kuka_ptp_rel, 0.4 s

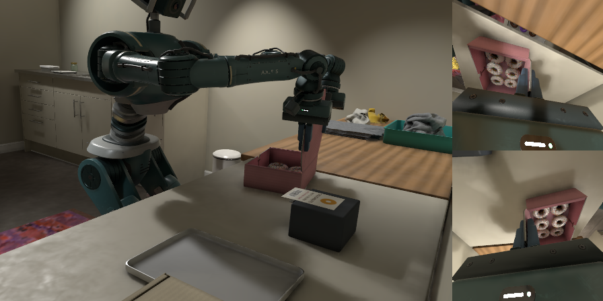R joints 88 31 -81 67 98 -89 -52, 575 -156 948, -2 26 -97, -100 1 2, 3. L joints 96 26 -95 64 109 -82 -54, 582 126 947, -2 -26 -97, 100 -1 -2, 3. Torso joints 345. Base. Camera 721 -1096 1157, -35 91 -24, 93 37 5

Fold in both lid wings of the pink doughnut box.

R: PTP_REL {A1 -0.49, A2 4.44, A3 -0.04, A4 10.24, A5 -3.70, A6 4.91, A7 20.39}
R: GRIP(5.2)
L: PTP_REL {A1 1.15, A2 4.92, A3 -1.12, A4 11.18, A5 -4.22, A6 6.63, A7 20.89}
L: GRIP(5.2)
